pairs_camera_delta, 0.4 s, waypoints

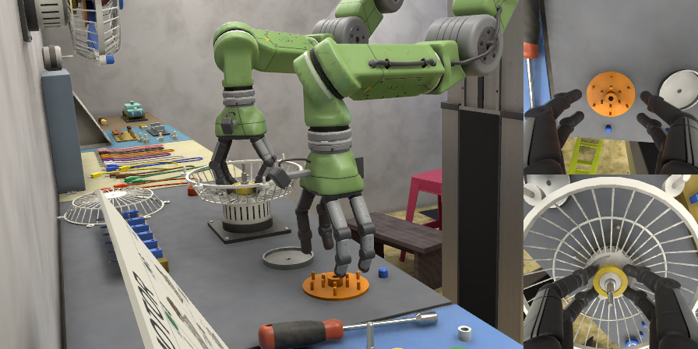R -32 19 1141, 6 98 21, -97 1 23, 37, tips 18 -27 146, 18 26 146, -18 25 146, -18 -26 146. L 102 111 857, 6 97 22, -38 -18 91, 83, tips 19 50 147, 18 -49 147, -18 -49 147, -18 49 146. Base. Camera 355, -7 -97 -22

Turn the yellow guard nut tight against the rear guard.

R: position x=+0 y=+0 z=+0 rotation rx=+3.4 ry=+51.6 rz=+11.9 grip=-19 thumb thumb_x=+0 thumb_y=+17 thumb_z=-4 index index_x=+0 index_y=-21 index_z=-7 middle middle_x=+0 middle_y=-20 middle_z=-6 ring ring_x=+0 ring_y=+22 ring_z=-7 | L: position x=+0 y=+0 z=+0 grip=+1 thumb thumb_x=+0 thumb_y=+0 thumb_z=+0 index index_x=+0 index_y=+0 index_z=+0 middle middle_x=+0 middle_y=+0 middle_z=+0 ring ring_x=+0 ring_y=+0 ring_z=+0 | base forward=+0 left=+0 turn_left=+0.0
